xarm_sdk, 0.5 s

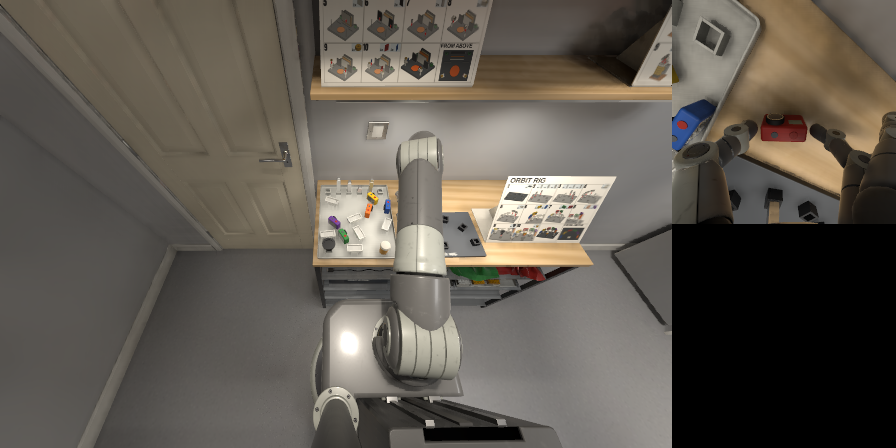R 740 -209 38, 3 -2 -100, 51 -86 3, 71, tips 0 -48 176, 30 124 158, 0 46 178, -30 125 157. Base. Camera 10 156 897, 55 -1 -84, -1 -100 0
arm.set_servo_cartesian([739.7, -209.1, 38.4, 178.1, -0.6, 30.7])
arm.set_gripper_position(397)
arm.move_thumb(0.0, -48.2, 175.8)
arm.move_index(30.3, 123.8, 157.7)
arm.move_middle(0.0, 46.2, 178.1)
arm.move_ring(-30.3, 124.6, 157.1)
base.move(0.0, 0.0, 0.0)

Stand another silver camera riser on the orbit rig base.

arm.set_servo_cartesian([740.4, -200.4, 105.2, 177.7, -1.2, 28.2])
arm.set_gripper_position(375)
arm.move_thumb(0.0, -44.3, 175.8)
arm.move_index(30.3, 124.8, 156.5)
arm.move_middle(0.0, 42.2, 178.1)
arm.move_ring(-30.3, 124.6, 157.4)
